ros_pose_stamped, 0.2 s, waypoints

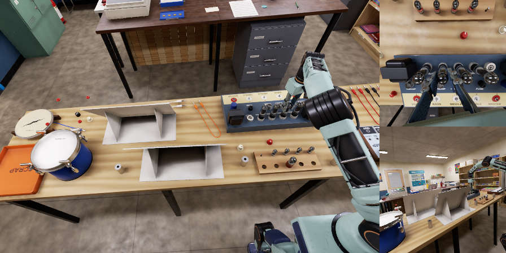R 622 10 143, 1 -1 -100, -25 97 -1, 28. Base. Camera -17 503 945, 57 2 -82, -5 -100 -6
pose: {position: {x: 0.6223, y: 0.0102, z: 0.1435}, orientation: {x: -0.126, y: 0.992, z: -0.004, w: 0.004}}
gripper: {position: 0.0285}
base: {forward: 0.0000, left: 0.0000, turn_left: 0.000}

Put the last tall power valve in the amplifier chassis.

pose: {position: {x: 0.6219, y: 0.0112, z: 0.1415}, orientation: {x: -0.123, y: 0.992, z: -0.004, w: 0.002}}
gripper: {position: 0.0417}
base: {forward: 0.0001, left: -0.0003, turn_left: 0.000}
